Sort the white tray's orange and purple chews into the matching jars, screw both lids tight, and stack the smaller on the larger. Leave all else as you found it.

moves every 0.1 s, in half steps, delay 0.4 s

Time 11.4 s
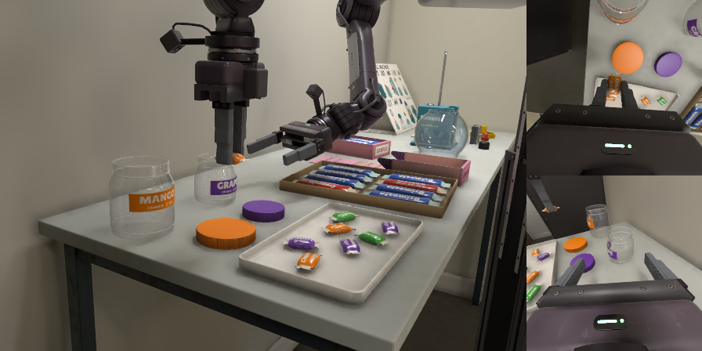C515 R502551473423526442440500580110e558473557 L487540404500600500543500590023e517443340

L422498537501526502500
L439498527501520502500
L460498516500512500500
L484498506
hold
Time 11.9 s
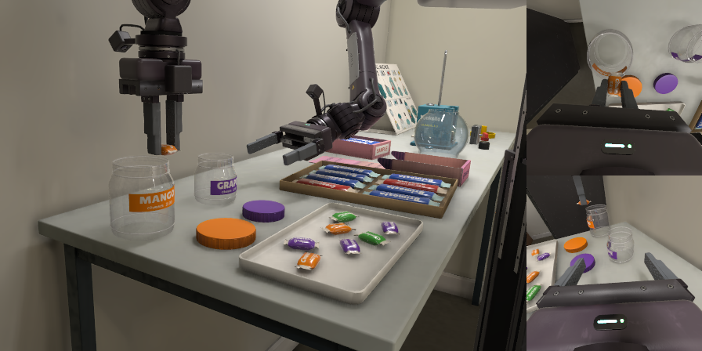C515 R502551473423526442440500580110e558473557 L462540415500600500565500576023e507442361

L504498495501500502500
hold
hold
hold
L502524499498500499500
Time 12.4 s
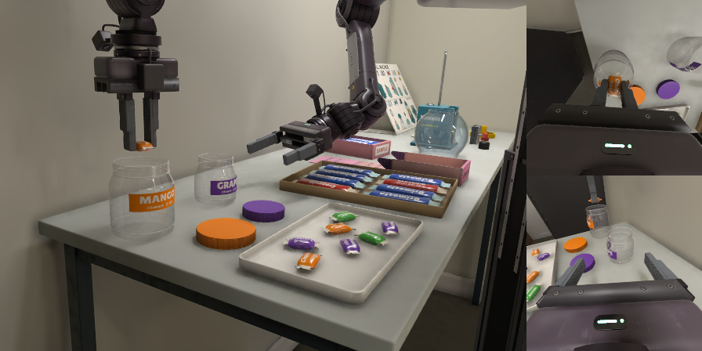C515 R502551474423526442440500580110e558473557 L454539419500600500571500571023e504442371

L503548497
L503564497
L502568499
L504562499
L504546499e503522526
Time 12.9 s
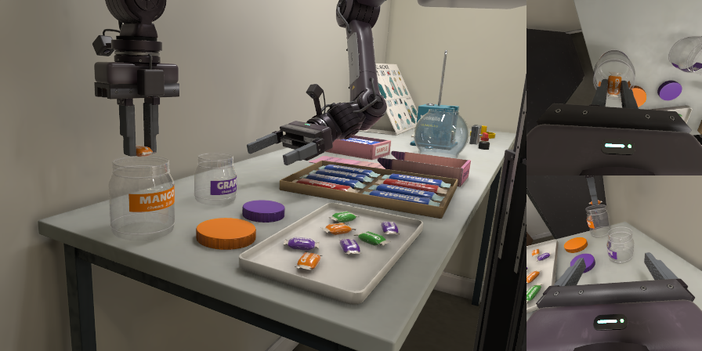C515 R502551474423526442440500580110e558473557 L454543419500600500571500570023e504444372

L502524499
hold
L503498497
hold
L503498497500500500508
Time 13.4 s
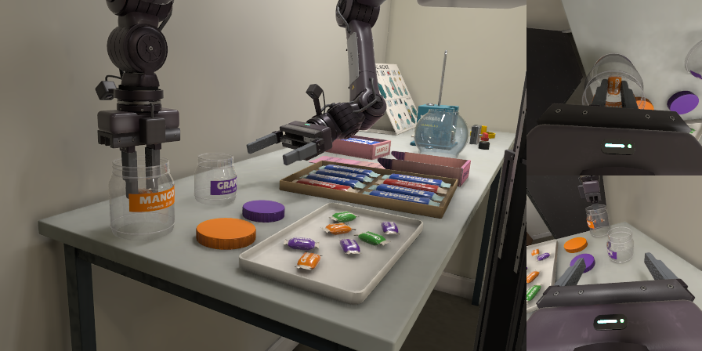C515 R502551474423526442440500580110e558473557 L454559419500600500571500570023e505453377

L502498499
hold
hold
hold
hold
L503494497
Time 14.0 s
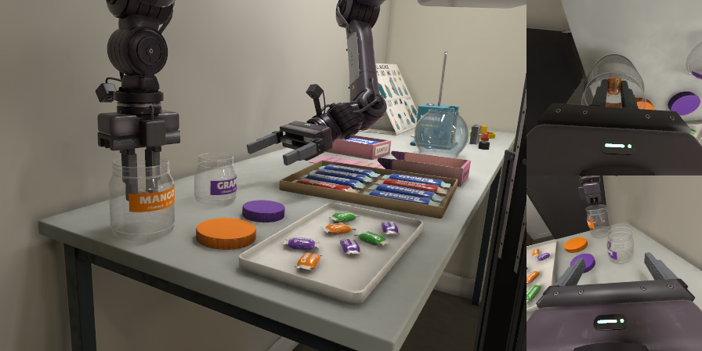C515 R502551474423526442440500580110e558473557 L454559419500600499571500570023e505453378

L503476497
L502452499
L502426499
L507412496500498500500
L534428489500492500500
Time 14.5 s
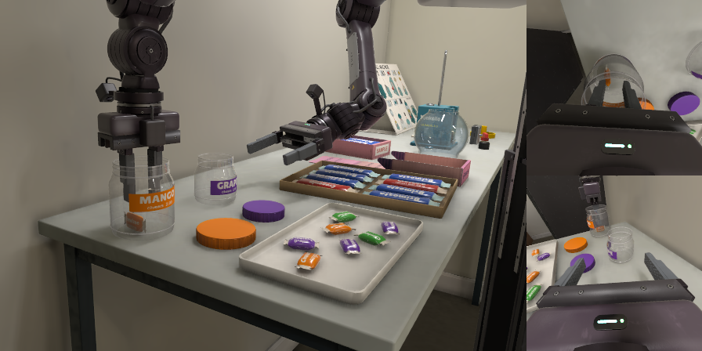C515 R502551474423526442440500580110e558473557 L454559419500600499571500570031e505453378

L567456483500484500500
L587482476500476500500e517492432
L596498475500474500500
L598512475501474498500
L598522477501472498500
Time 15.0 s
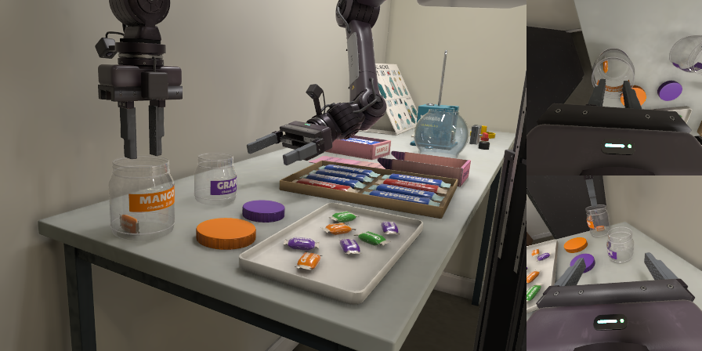C515 R502551474423526442440500580110e558473557 L457541418500600499569500572031e505443368

L593534478501472498500
L589542477500474500500e525526463
L587548478500474500500e523524469
L584550480500474500500
L582552479500474500500
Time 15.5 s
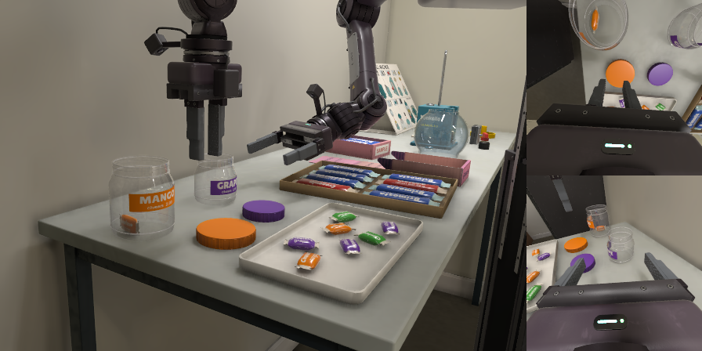C515 R502551473423526442440500580110e558473557 L482541412500600499550501587031e511445350

L578548480502476501500
L562538484500482500500
L542524489501488498500
L522512496501494498500
L507504498500498500500
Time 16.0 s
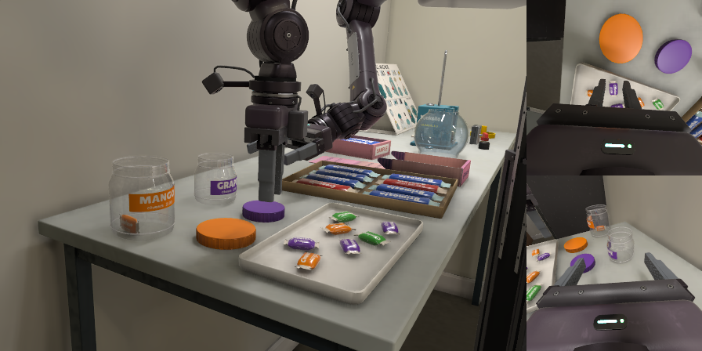C515 R502551473423526442440500580110e558473557 L505554406500600499526501596031e518453341

hold
hold
L502518501
L502538501
L502542499e499518512
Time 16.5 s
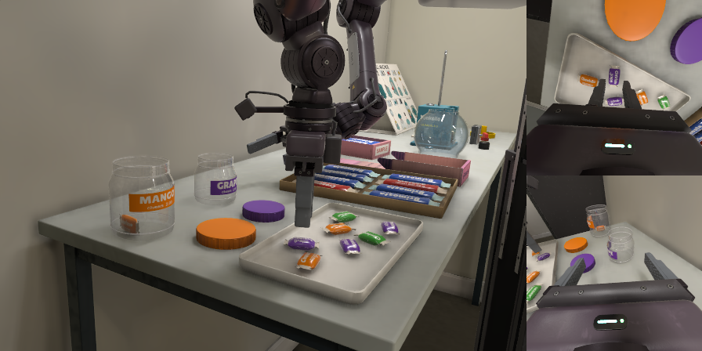C515 R502551473423526442440500580110e558473557 L515561404500600500516500599031e522457338

L501536498e497510510
L501522498
hold
L502498501
hold
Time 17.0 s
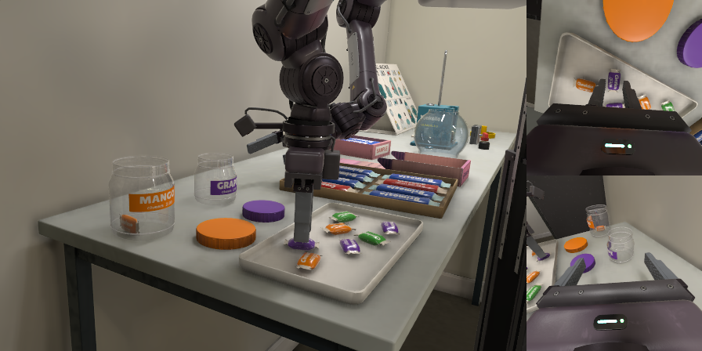C515 R502551473423526442440500580110e558473557 L515567404500600500516500599031e522460340

L502498501502498501490
hold
L502498499500500500500
hold
hold
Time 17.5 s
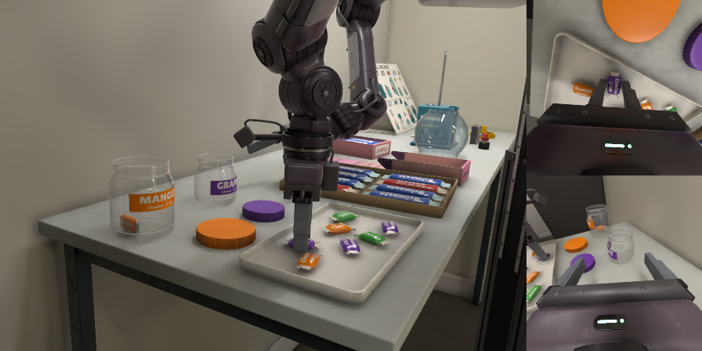C515 R502551473423526442440500580110e558473557 L515570404500600500516500599031e522461341

L501500498
L501496498
L502476499
L499452502
L491436516499508502500
L481430532500518500500
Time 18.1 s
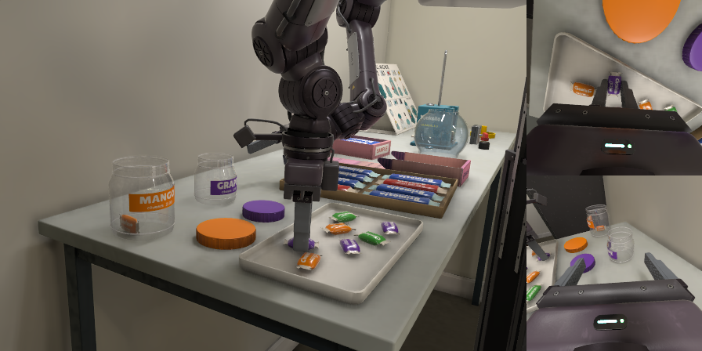C515 R502551473423526442440500580110e558473557 L515570404500600500516500599023e522461340

L469436552500526500500e459470543
L462448564500532500500
L458460569498534499500
L455466573498536499500
L455476573500536500500
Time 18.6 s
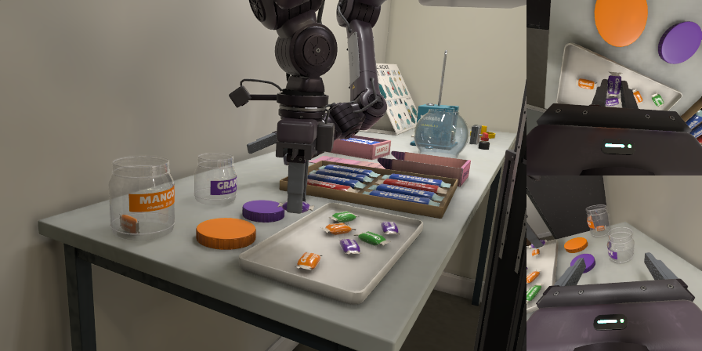C515 R502551473423526442440500580110e558473557 L512555409500600500524500597023e520456341

L455484575502534501500
L452492576500534500500
L452496578500536500500e478486587
L452498578502536501500
L450498577501534502500
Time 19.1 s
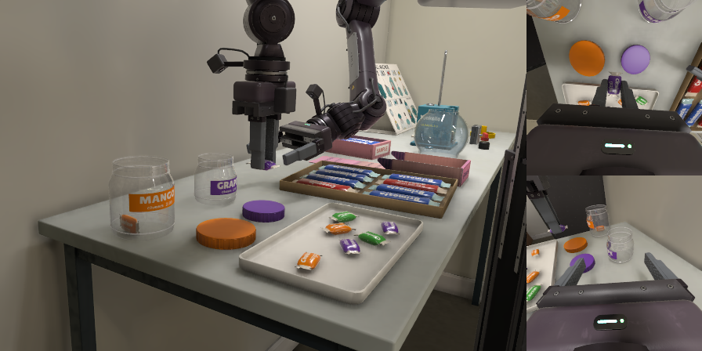C515 R502551474423526442440500580110e558473557 L499546429500600500555500584023e509451359

L452498576499534502500
L456498571499532502500
L466498555502526501500
L478498535502516501500
L488498515501508502500
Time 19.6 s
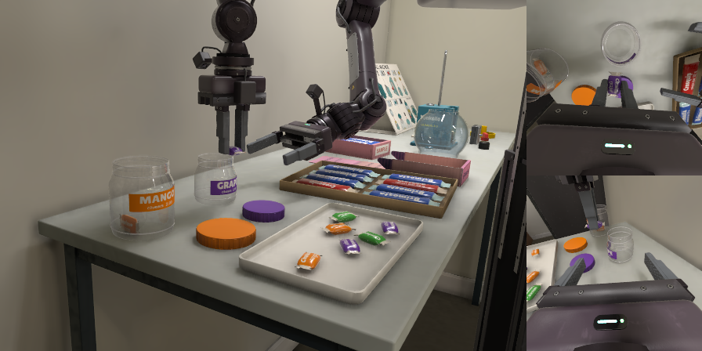C515 R502551474423526442440500580110e558473557 L485546450500600500579500561023e504449382

hold
hold
hold
hold
hold
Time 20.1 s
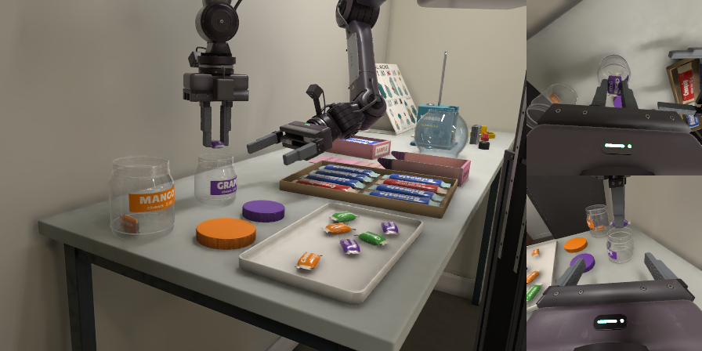C515 R502551474423526442440500580110e558473557 L478546462500600500589500546023e505448399

hold
L504500495
hold
L503498497
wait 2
L502520499
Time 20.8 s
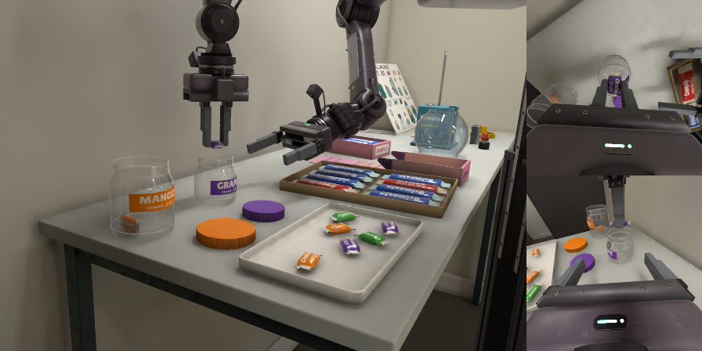C515 R502551474423526442440500580110e558473557 L478546462500600500589500546023e505448398

L502542499499500498500
L504546499
L504538499
L503522497
hold
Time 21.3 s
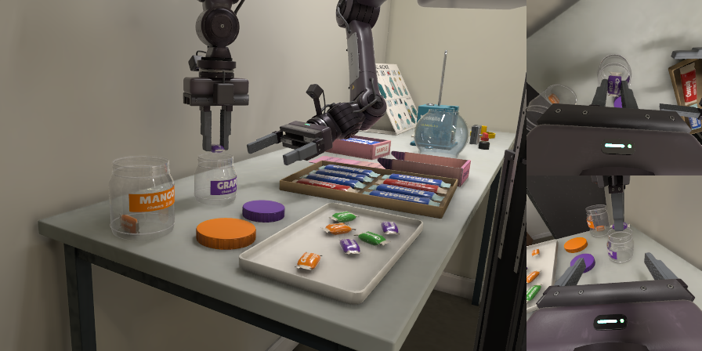C515 R502551474423526442440500580110e558473557 L478549461500600500589500546023e505449399

hold
hold
hold
hold
hold
hold
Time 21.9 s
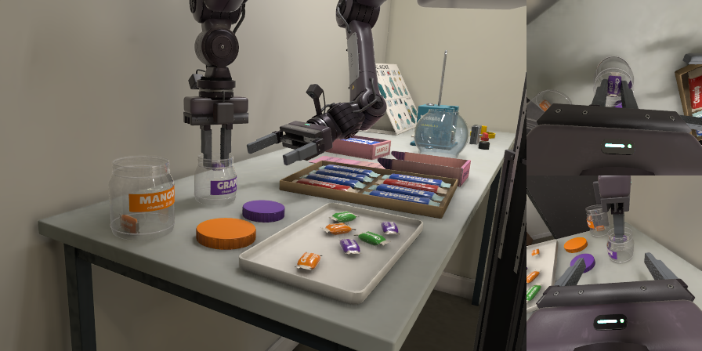C515 R502551474423526442440500580110e558473557 L478556462501600500589500546023e507454402

L501496496499500502508
hold
L502498499
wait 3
L503486497
L503462497e493474494
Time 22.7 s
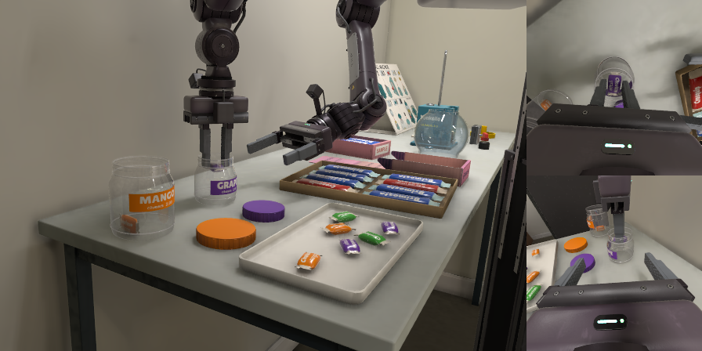C515 R502551474423526442440500580110e558473557 L478556462500600499589500546031e507454402

L512450485502502501500
L533458463501508498500
L553478444501512498500
L563500430500514500500
L569516423500516500500
